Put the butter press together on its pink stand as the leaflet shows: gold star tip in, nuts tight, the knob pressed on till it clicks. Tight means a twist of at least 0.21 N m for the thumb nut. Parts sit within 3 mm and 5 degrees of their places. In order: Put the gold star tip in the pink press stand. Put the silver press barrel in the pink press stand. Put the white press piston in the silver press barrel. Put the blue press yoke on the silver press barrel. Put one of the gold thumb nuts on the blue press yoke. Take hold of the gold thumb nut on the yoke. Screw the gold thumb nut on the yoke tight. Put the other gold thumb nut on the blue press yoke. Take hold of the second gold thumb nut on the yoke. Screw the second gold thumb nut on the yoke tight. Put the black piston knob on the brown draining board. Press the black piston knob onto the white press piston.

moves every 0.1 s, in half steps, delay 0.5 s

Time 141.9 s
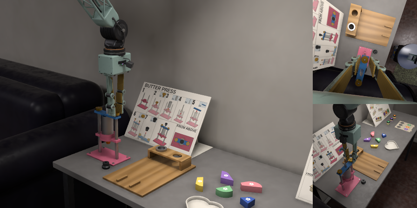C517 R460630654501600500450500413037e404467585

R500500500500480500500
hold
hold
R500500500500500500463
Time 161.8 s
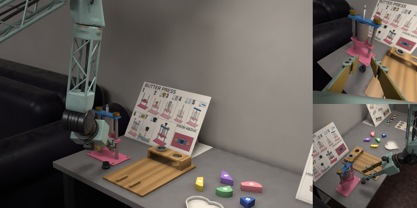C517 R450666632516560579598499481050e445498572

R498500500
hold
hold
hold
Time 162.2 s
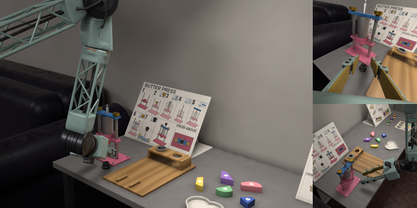C517 R450672632517551584598500480050e453513572

hold
R498516500500500500508
R498532500
R500544500
R500546500
R500538500
R498528500
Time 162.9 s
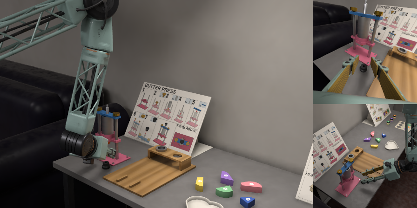C517 R449672632517550585598500480050e453513573

hold
R500504498
hold
hold
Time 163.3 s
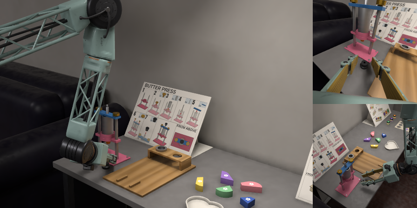C517 R449680632517550585598500481058e455522574

hold
hold
R502500502
hold
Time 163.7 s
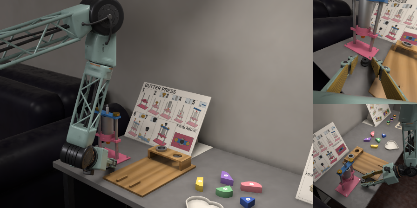C517 R449683632517550585598500480058e457526575

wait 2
R500500500500500500460
R500500500500500500460
R500500500500500500460
R500500500500500500460
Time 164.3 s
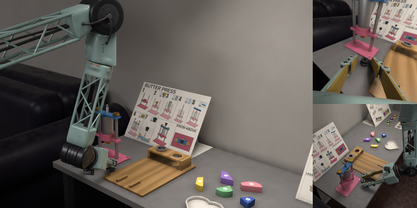C517 R449683632517550585598500480058e456525575

R500500500500500500465
hold
R500492500
R500480500498500500500
R502470500488500502500
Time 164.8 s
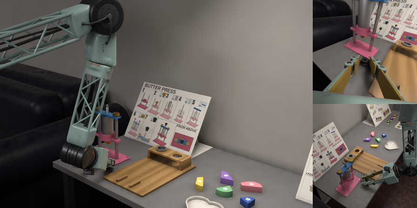C517 R449683632517550585598500480034e456525575

R508466501475500506500
R514468502463500507500
R522470501455500508500
R529472502453500509500
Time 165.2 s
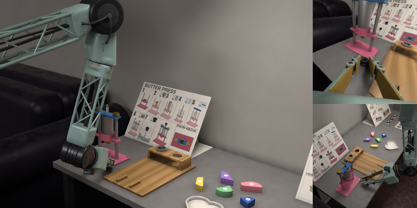C517 R449682632517551585598500480034e456523575

R535472505451500509500
R537476505449500509500
R535480503454502506500
R531484502464502503500
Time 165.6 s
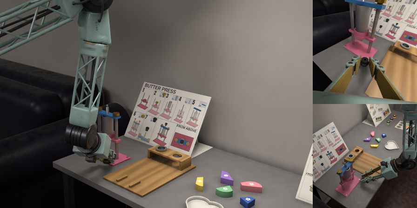C517 R452676632514566574598500481034e446502574

R523490503472502502500
R519492503480502501500
R517494504484502500500
R514494502488500500500
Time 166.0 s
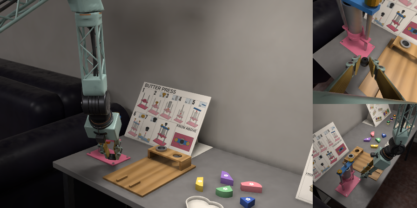C517 R459671633508586550598502482034e432483574

R512496502490500499500
R508496501490500501500
R508498503492500501500
R508498503492500501500
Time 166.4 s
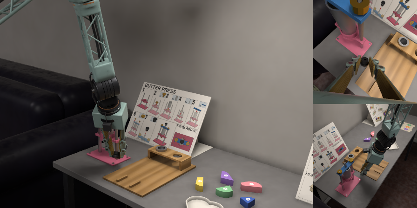C517 R463670633506593536598501481034e427480577

R508498501492500501500
R508496501490502501500
R508498501490500501500
R508498503490500501500
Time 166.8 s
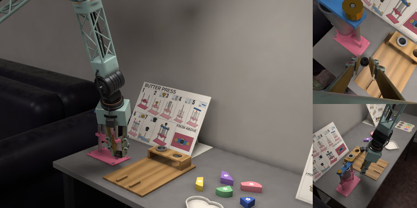C517 R464669634506595531598500481034e426479577

R508498503488500502500
R510498503486500502500
R516498502480500503500
R525498503474500504500
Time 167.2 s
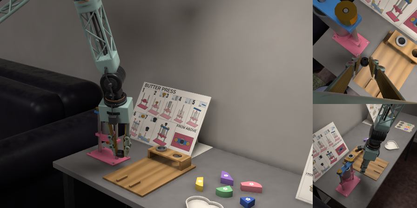C517 R466668634505597525598500480034e425480578

R531496504468500504500
R541500504460500506500
R545504504452500507500
R543514506450500505500
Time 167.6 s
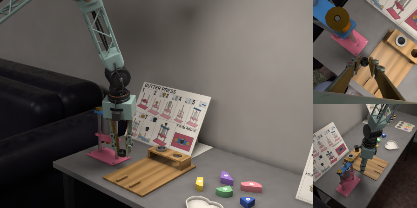C517 R469668635502599515598501481034e425482581

R539522505450500505500
R527530504454500504500
R516536502456500504500
R506538501464498503500
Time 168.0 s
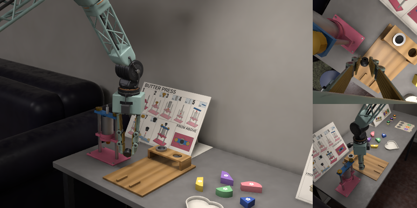C517 R475667635497600494598502481034e426488587

R502536500474498502500
R498526500484498502500
R496516501
hold
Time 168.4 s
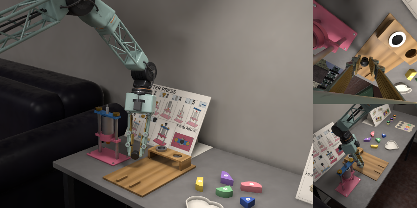C517 R483671636491592463598501480034e430513599

hold
hold
R498506500
R498512498498500500500
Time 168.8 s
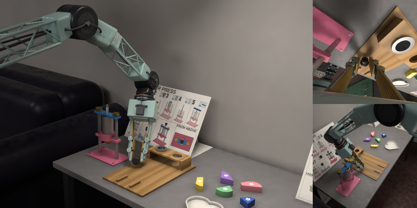C517 R483677636490585448598500480034e430534608

R500516498
R500514500498500500500
hold
hold
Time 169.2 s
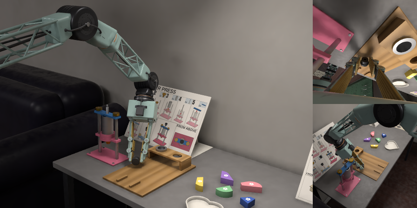C517 R483677636490585448598500481034e430535608

hold
hold
R500500500500500500524
hold
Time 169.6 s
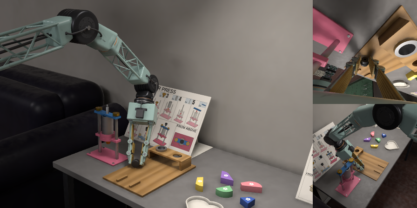C517 R483680636489584447598500480034e431539609

hold
hold
hold
hold
R500498500
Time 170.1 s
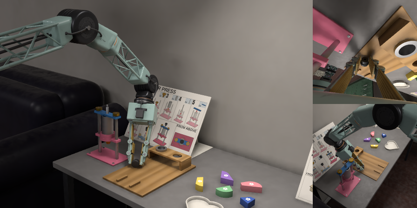C517 R483680636490584447598500480034e430538609

R500486500502500500500
R500474500506500499500
R500468500518500497500
R500472500531500494500
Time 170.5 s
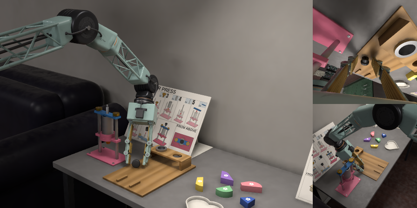C517 R483680636490584447598500480058e430538609

R501470496541500492500
R499466494545500492500
R499466492550500493500
R496468486551502493500
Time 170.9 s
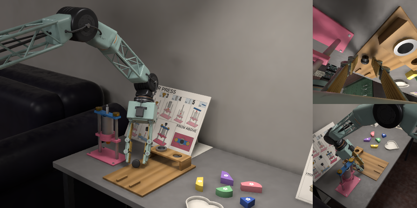C517 R483677636490586449598500481058e430530607

R495472480550502493500
R495480477546502494500
R497488476542500494500
R499494478534500495500
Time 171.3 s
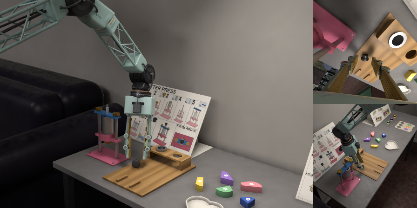C517 R483672635495595470598499481058e429510598

R499498482526500498500
R498502488518500499500
R501502490516500500500
R499500492514500500500
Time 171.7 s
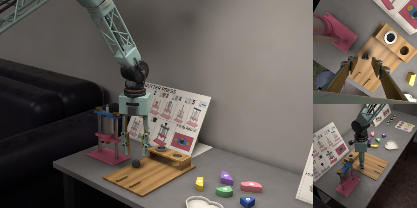C517 R482667632502600502598499481058e429488582

R499500490512500500500
R499502492510500499500
R497502492510500499500
R499502494512500498500
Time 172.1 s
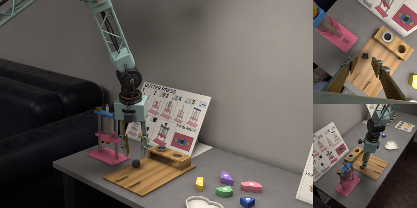C517 R481667628506597522598499481058e432481572

R499502492512500498500
R499504492512500498500
R497504490514500500500
R496502488516500500500
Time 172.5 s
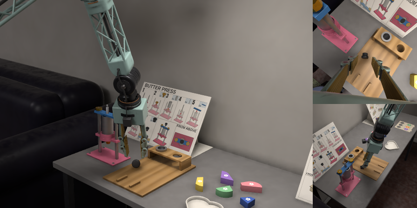C517 R481667627507595529598499480058e434480570

R498504488520498497500
R498506486525498494500
R497510482531500494500
R499512482535500493500
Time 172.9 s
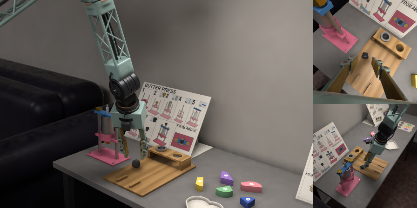C517 R481667625508593536598499480058e436480567

R499516482537500493500
R500516488532500496500
R499512494524500497500
hold
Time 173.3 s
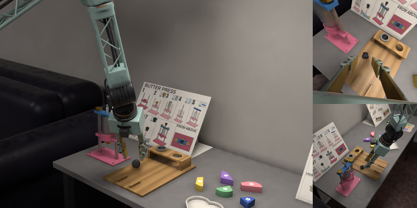C517 R480668623510587548598500480058e441482562

R498504500
hold
hold
R502512512502496502500
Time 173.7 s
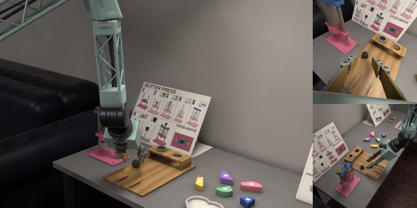C517 R480671619515574566598499479058e452492555

R506522525502494502500
R509534535
R507532535500498500500
R506526527
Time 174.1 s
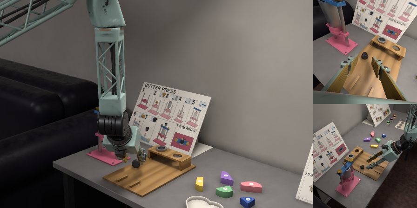C517 R480671619515570570598499480058e454495554

R503520518
R499510510
hold
hold
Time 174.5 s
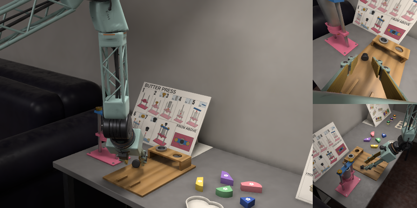C517 R481676624512570571598501483058e456500556

hold
R502500500500500500460
R500500500500500500460
R500500500500500500460
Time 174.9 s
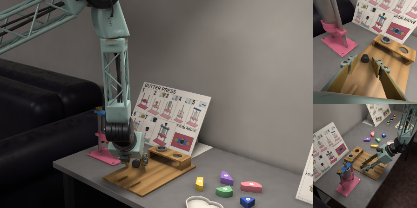C517 R481680628512570571598501483058e456504560

R500500500500500500460
R500500500500500500460
hold
R500498500
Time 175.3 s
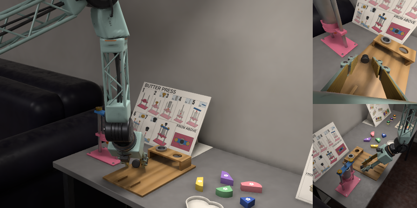C517 R482680628512569571598500483057e456504560

R500486500
R500468500
R500444500
R500426500
R500404500
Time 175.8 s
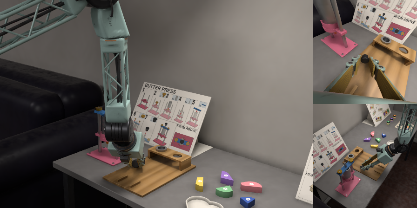C517 R481680628512569571598500483034e456504560

R500394500498498500500
R496402503483490496500
R495418505468480490500
R495434507462478489500
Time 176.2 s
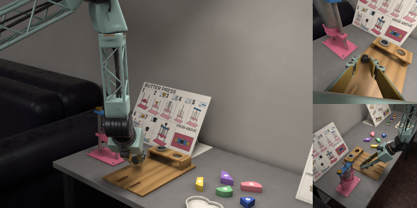C517 R482672628513569571598500482034e452495558

R495444507464480489500
R493458509468484490500
R491464511474486489500
R492470513479488491500
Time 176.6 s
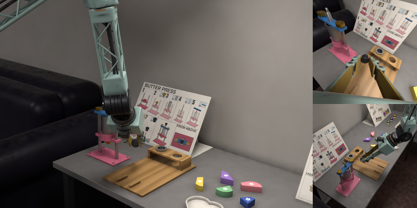C517 R481654628512572569599498484034e443480554

R491476511481488493500
R491478511483490494500
R491480511485490494500
R490482512485490496500
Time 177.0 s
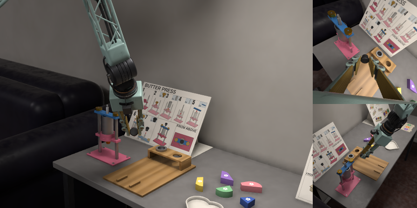C517 R479642629509585552599489501034e428464556

R488482512485490496500
R488480512485490494500
R486480514485488494500
R484480516483486492500
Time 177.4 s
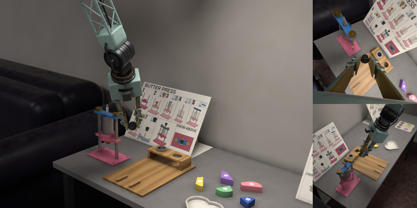C517 R478636631510591541598485511034e420459559

R482480519481486493500
R475476524477482491500
R470472530472478490500
R461468540466474487500
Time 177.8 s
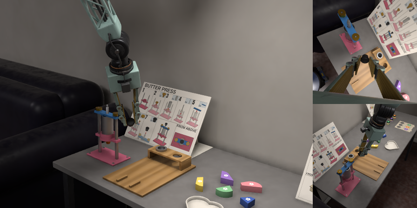C517 R475632634510594533597483520034e415457562

R454464549462468485500
R449460556459464482500
R448460560457462480500
R442460561457462480500
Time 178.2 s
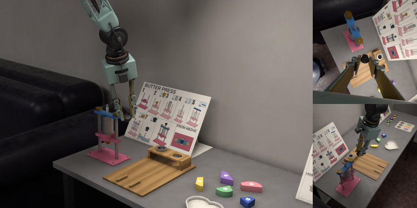C517 R472628638512597522593481532034e408455566

R440464563457460480500
R444480558461462479500
R449496554465468481500
R465516535474476486500
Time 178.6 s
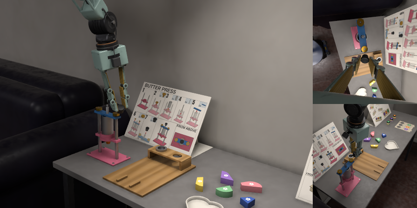C517 R462619648520598499579484559034e392456581

R480528517484484490500
R494526503493492497500
hold
hold
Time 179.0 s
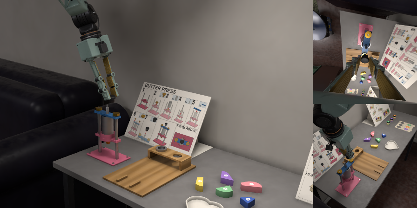C517 R452613659534592482561494579034e381461593

hold
hold
hold
R500506500
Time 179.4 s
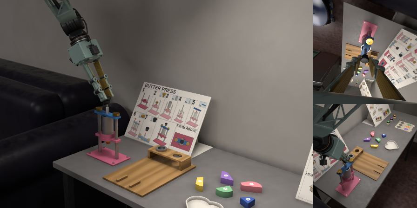C517 R447617664544586474550500586034e376468603

R500512500
R500516500
R500516500
R500514500
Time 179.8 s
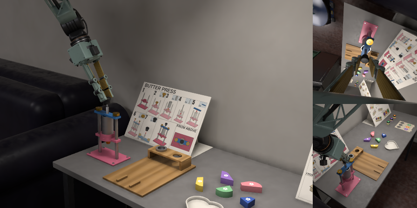C517 R447617664543587475550500586034e376468602

R500512500
R500510500
R500510500
R500514500500500500500
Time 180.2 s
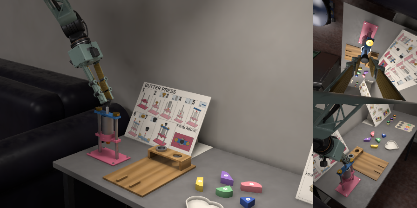C517 R447619664543587474550501586034e376469603

R500518500
R500522500
R500522498
R500524498
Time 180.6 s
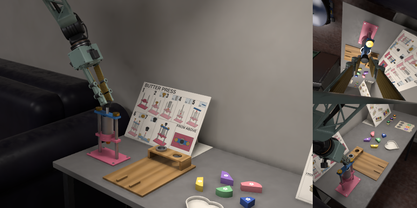C517 R447621664543586475550500586034e376470604

hold
hold
R502524498
R502518498
